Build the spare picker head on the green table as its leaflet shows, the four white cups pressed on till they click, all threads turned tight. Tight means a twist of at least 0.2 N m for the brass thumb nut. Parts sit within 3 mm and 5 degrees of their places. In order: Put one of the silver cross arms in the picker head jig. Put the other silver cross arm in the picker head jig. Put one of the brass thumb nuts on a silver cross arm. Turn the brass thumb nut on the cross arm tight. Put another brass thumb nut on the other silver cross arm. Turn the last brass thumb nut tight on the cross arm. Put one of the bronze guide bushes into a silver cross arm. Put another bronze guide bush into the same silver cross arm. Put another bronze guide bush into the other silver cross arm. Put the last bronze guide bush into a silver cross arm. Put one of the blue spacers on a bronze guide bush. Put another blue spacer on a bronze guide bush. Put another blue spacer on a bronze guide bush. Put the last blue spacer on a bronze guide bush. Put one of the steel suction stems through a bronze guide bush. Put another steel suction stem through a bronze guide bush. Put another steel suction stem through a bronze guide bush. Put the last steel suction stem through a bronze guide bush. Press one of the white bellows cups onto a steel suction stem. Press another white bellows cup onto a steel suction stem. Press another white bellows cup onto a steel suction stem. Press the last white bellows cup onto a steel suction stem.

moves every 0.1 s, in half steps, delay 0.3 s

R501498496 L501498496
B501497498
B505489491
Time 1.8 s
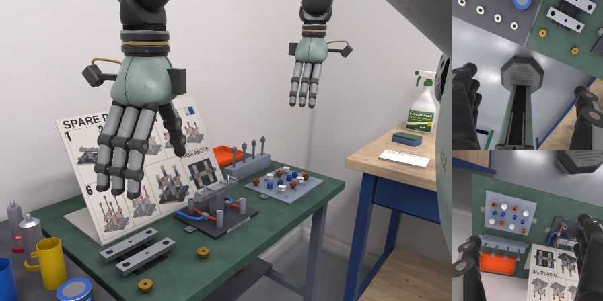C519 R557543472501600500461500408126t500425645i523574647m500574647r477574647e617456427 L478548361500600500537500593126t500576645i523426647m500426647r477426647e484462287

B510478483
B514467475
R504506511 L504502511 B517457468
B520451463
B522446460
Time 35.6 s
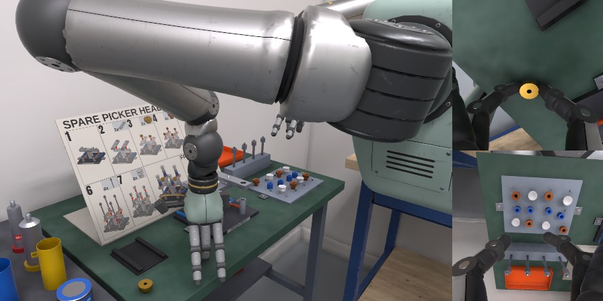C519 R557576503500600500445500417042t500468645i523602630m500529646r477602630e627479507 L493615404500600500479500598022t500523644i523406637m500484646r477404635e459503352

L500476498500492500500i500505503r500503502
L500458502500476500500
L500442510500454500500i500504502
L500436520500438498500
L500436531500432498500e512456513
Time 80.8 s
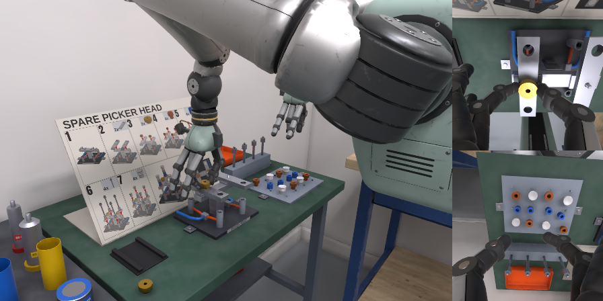C519 R557576503500600500445500417042t500468645i523602630m500529646r477602630e627478507 L491591439500600500573500569019t500520644i523423645m500483646r477421644e473482377

L501496496500536500500
L501498496500536500500
L501498496500538500500e509488504
L501498496500538500500
L501496496500536500500
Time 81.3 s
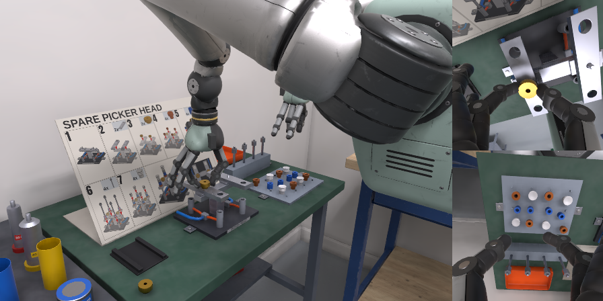C519 R557576503500600500445500417042t500468645i523602630m500529646r477602630e627478507 L491591440500600500592500540019t500520644i523423645m500483646r477422645e474480377

L501498496500536500500
L501498496500536500500
L501496496500536500500
L501498496500536498500
L501498496500536498500
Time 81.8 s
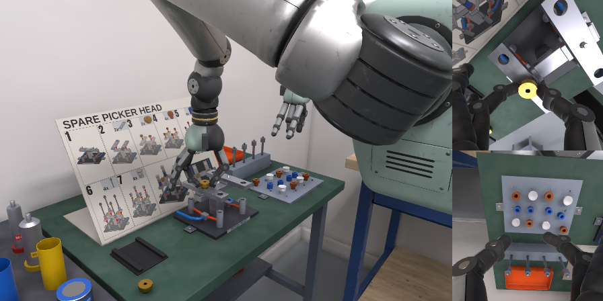C519 R557576503500600500445500417042t500468645i523602630m500529646r477602630e627479507 L491591440500600500600500509019t500520644i523423645m500483646r477422645e476477378

L501496494500538500500
L501498496500534500500
L501498496500520500500
hold
hold
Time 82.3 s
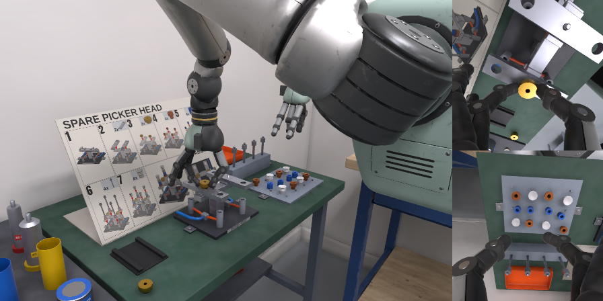C519 R557576503500600500445500417042t500468645i523602630m500529646r477602630e627479507 L491591440500600500595500470019t500519644i523423645m500483646r477422645e477475379

Lt500478490m500533483
L501498496500500500500t500492498m500512496
Lt500501500m500500501
Lm500499500
L499498496t500501500
hold
Lt500503499i500497499m500498499r500497499
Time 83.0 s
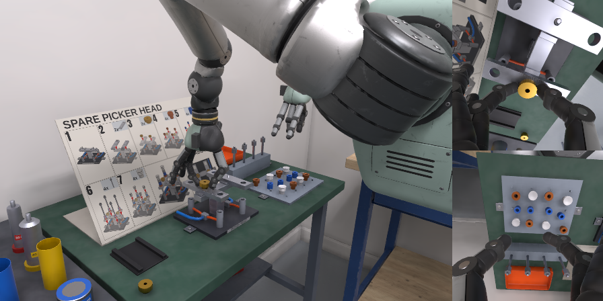C519 R557576503500600500445500417042t500468645i523602630m500529646r477602630e627479507 L491591440500600500592500462022t500520645i523423645m500481647r477422645e478474379

Lt500504499m500496499
hold
Lt500502500i500491495m500498500r500491495
Li500486492r500487492
L501498496500498500500t500500501i500486492r500487492
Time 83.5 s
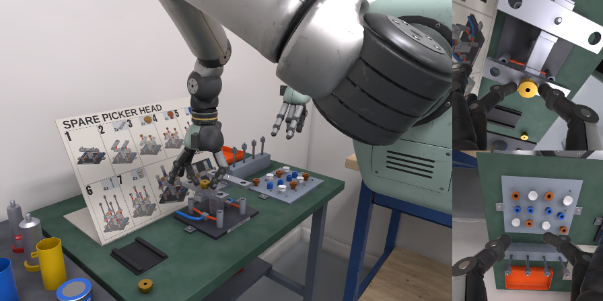C519 R557576503500600500445500417042t500468645i523602630m500529646r477602630e627479507 L491591439500600500592500462029t500524644i523420644m500478646r477420644e478474379

L501498496500490500500i500488492r500488491
L500498498500452498500i500491493r500490492
L500500498502412498500i500493494
L500500498502392500500r500495496e484524497
L501498496500390500500
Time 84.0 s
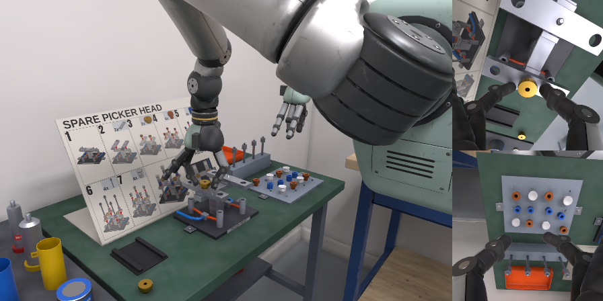C519 R557576503500600500445500417042t500468645i523602630m500529646r477602630e627479507 L491591439500600500595500469031t500525645i523403634m500476646r477404634e478474379

L501498496500392500500
L500498498500390500500
L500498498500392500500
L501498496500390498500e488522498
L500500498502392498500
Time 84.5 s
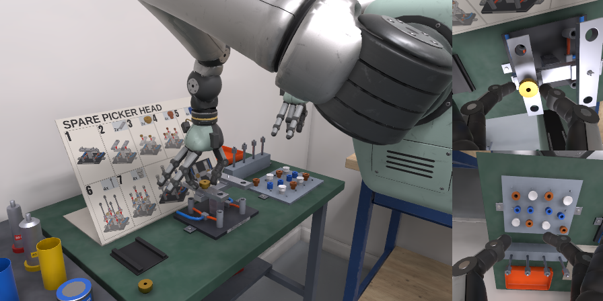C519 R557576503500600500445500417042t500468645i523602630m500529646r477602630e627479507 L491591439500600500578500563031t500525645i523398629m500476646r477397629e473481377

L500500498500392500500
L502498498500392500500
L501498496500390500500
L501498496500392500500e494518499
L501498496500390500500e498512502
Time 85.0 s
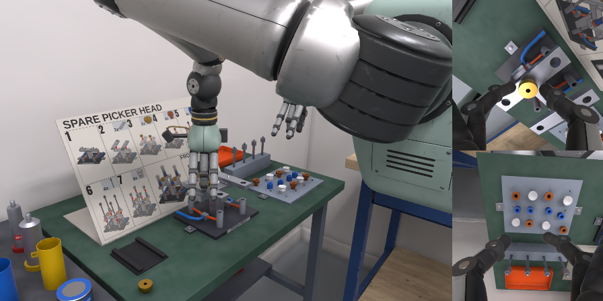C519 R557576503500600500445500417042t500468645i523602630m500529646r477602630e627478507 L491591439500600500485500599031t500525645i523398629m500476646r477397629e470487375

L502498498500390500500e502498502
L500500498500400500500
L500500498500438500500
hold
hold
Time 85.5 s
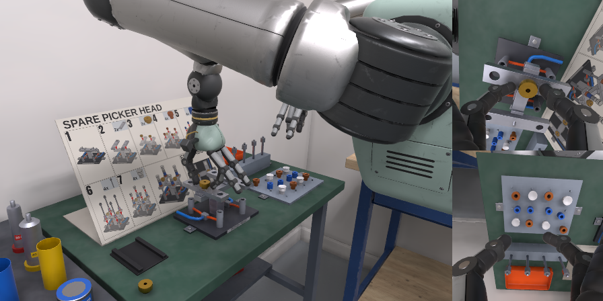C519 R557576503500600500445500417042t500468645i523602630m500529646r477602630e627479507 L491591439500600500412500547031t500525645i523398629m500476646r477397629e468491375

hold
L501498496502504500500t500498500
L501500496502506500500t500495500m500504500
L500500498500504500500m500508500
L500498498500508500500t500495500m500509500
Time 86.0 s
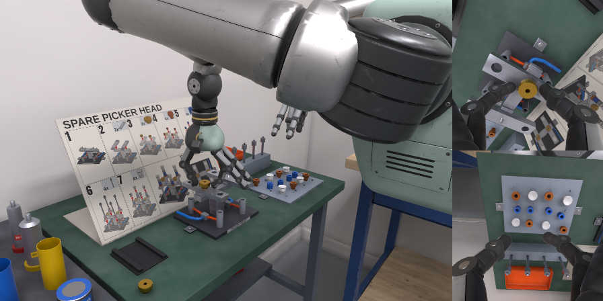C519 R557576503500600500445500417042t500468645i523602630m500529646r477602630e627479507 L491591439500600500402500522031t500525645i523398629m500476646r477397629e468492375

L500498498500534500500t500501500m500501500e505488503
L500498498500562500500t500489496i500502502m500514494r500502502
L501500496500576500500t500478490i500506505m500530484r500505504
L499498496500578500500t500470485m500540475r500506505
L499498496500578500500t500472486i500506505m500539477r500506505
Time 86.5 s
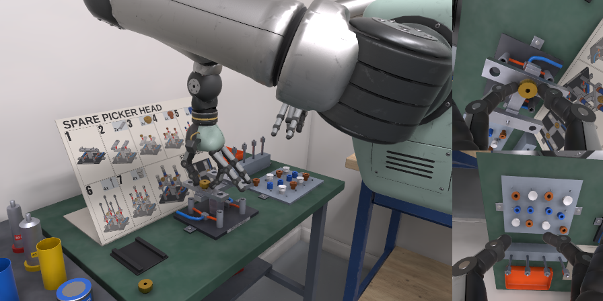C519 R557576503500600500445500417042t500468645i523602630m500529646r477602630e627479507 L491591439500600500409500541024t500522645i523398629m500480647r477397629e468491375

L501498496500576500500t500472486i500506505m500539477r500506505e509482506
L501496496500562502500i500507505r500506505
L501496496500544502500i500507505r500507505
L501498496500538500500
L501498496502536500500i500505503
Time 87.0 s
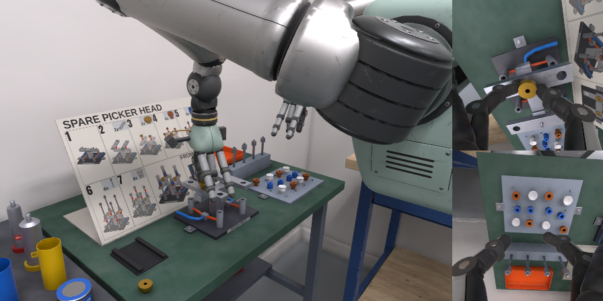C519 R557576503500600500445500417042t500468645i523602630m500529646r477602630e627479507 L491591440500600500453500588019t500519644i523405635m500482645r477404635e470487376

L501496496502536500500r500502501
L501496496500536500500r500502501
L501498496500538500500i500503502r500503502
L501498496500538500500i500503502r500504502
L501496496500536500500
